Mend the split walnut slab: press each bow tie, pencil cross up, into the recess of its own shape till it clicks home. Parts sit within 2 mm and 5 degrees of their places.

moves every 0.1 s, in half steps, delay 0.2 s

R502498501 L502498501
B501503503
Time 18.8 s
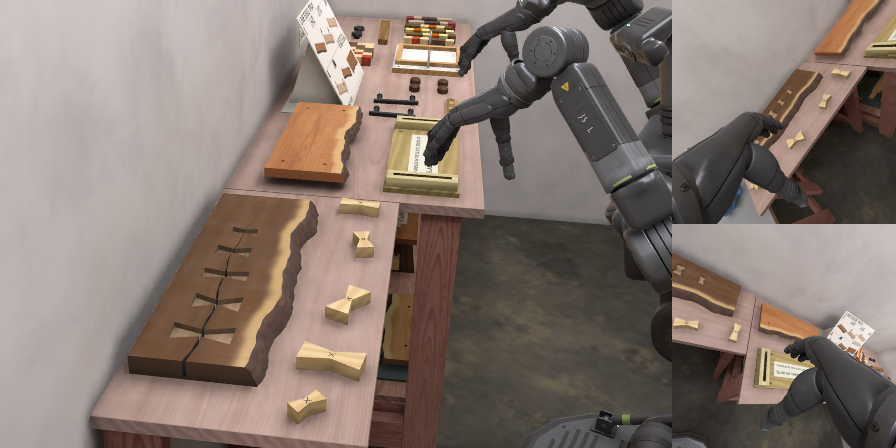C527 R577615652500600500413500549096t515488623i521606624m504606625r487607622l472604602e648587700 L554619546500600500587500450096t515512623i521394624m504394625r487393622l472396602e612623491

B505510511
B510519521
B515529532
B520539542
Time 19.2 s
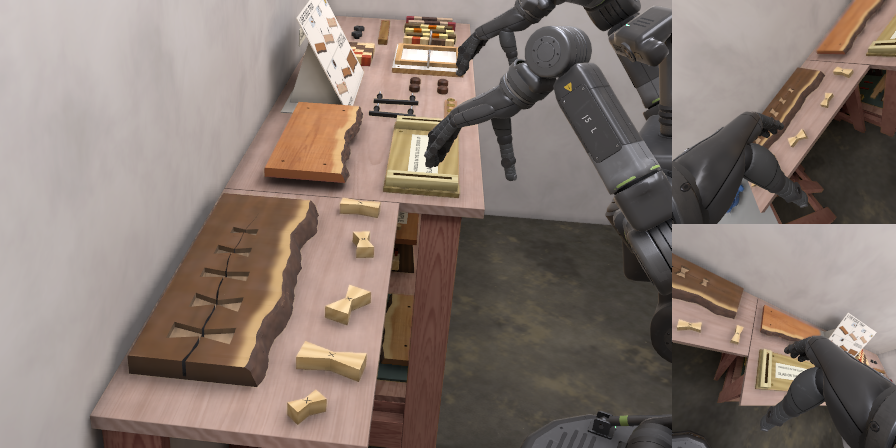C527 R576615651500600500412500548096t515488623i521606624m504606625r487607622l472604602e645587698 L554618544500600500587500452096t515512623i521394624m504394625r487393622l472396602e612623489

B523547551
L497500497 B525553557
B527558562
B529561565
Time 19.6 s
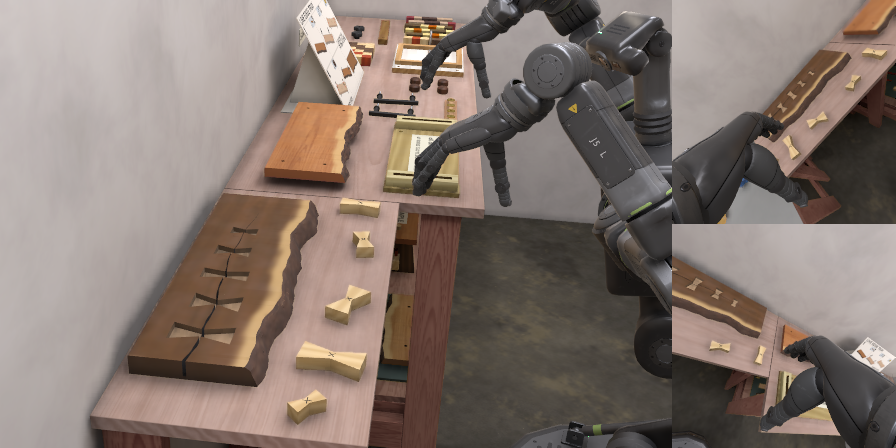C527 R554615625500600500407500536096t515488623i521606624m504606625r487607622l472604602e621587685 L546619516500600500593500464096t515512623i521394624m504394625r487393622l472396602e612623473

B529562567
B528561566
B527560564
B526555559
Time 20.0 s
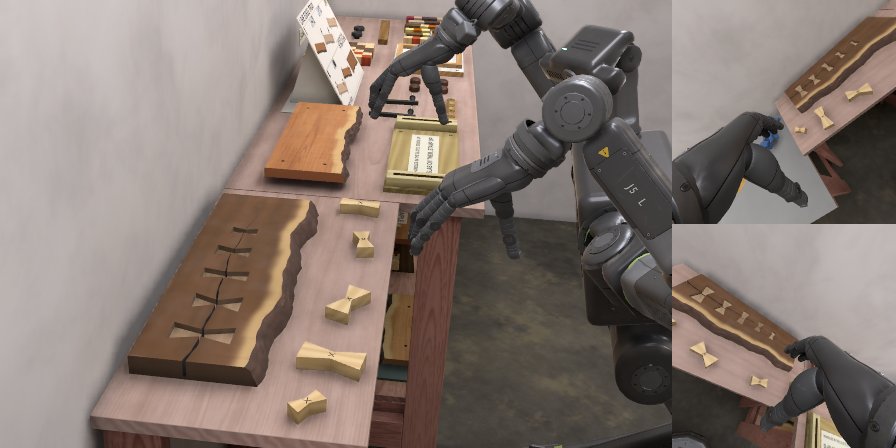C527 R530615584501600500402500518096t515488623i521606624m504606625r487607622l472604602e585587656 L543619476500600500598500482096t515512623i521394624m504394625r487393622l472396602e615623447

B523549553
R504498507 B520541545
B516533536
B512523526
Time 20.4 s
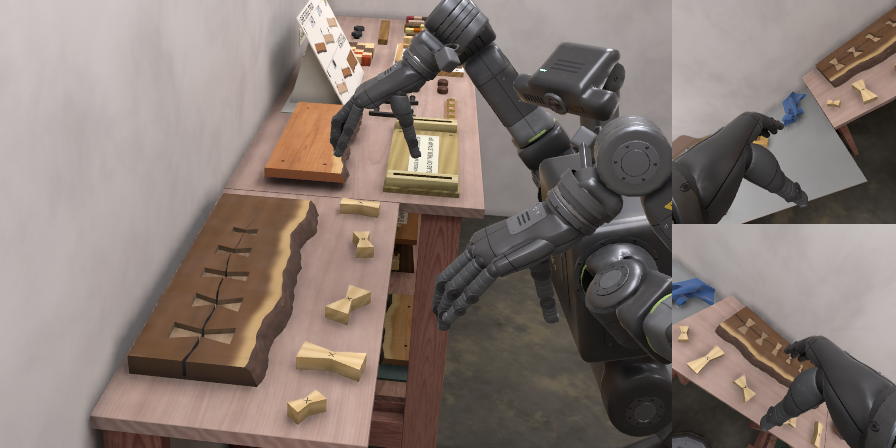C527 R516615544500600501400500501096t515488623i521606624m504606625r487607622l472604602e557587624 L547619440500600500600500499096t515512623i521394624m504394625r487393622l472396602e624623423

L502496507 B507513515
hold
hold
hold
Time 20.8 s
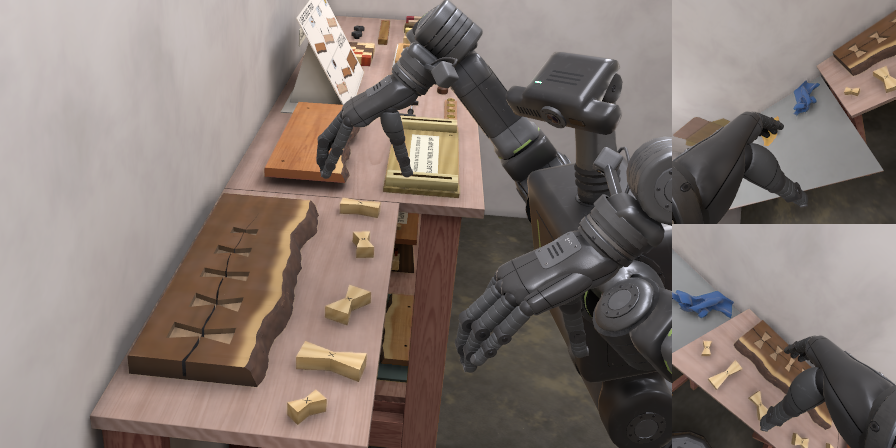C527 R512615529500600501400500494096t515488623i521606624m504606625r487607622l472604602e546587608 L550619427500600500600500506096t515512623i521394624m504394625r487393622l472396602e629622413

hold
hold
hold
hold
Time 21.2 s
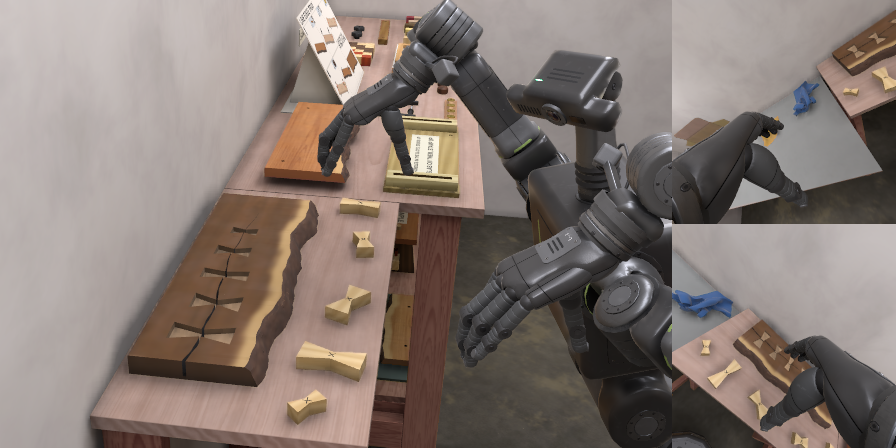C527 R513615530500600500400500494096t515488623i521606624m504606625r487607622l472604602e546587608 L550619428500600500600500505096t515512623i521394624m504394625r487393622l472396602e629623413

hold
hold
hold
hold
